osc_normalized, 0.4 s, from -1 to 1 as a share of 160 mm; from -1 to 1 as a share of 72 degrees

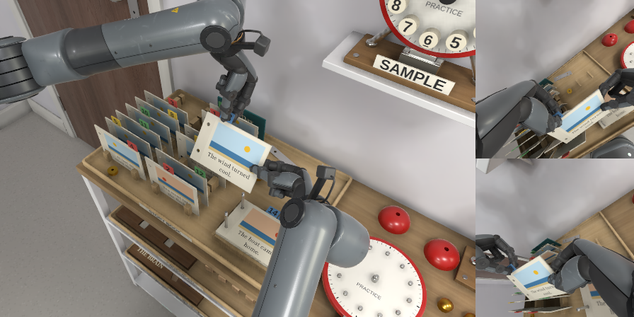R 617 -80 189, -16 97 -16, 87 6 -49, 0, tips 16 40 123, 24 54 125, 6 53 124, -13 40 59. L 642 23 250, -48 -6 -87, -87 -10 49, 1, tips 16 -38 123, 24 -56 124, 6 -55 124, -13 -42 57. Base. Camera 252 -340 727, 50 43 -75, 67 -74 2

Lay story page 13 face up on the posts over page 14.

[-0.005, -0.031, -0.005, -0.007, 0.034, 0.000, 1.00, 0.000, 0.000, 0.000, 0.000, 0.000, 0.000, 0.000, 0.000, 0.000, 0.000, 0.005, -0.007, 0.021, 0.019, 0.086, 0.013, -0.061, 0.000, 0.76, 0.000, 0.040, 0.002, 0.001, -0.031, 0.001, 0.000, -0.034, 0.001, 0.001, 0.009, 0.034, 0.000, 0.000, 0.000]
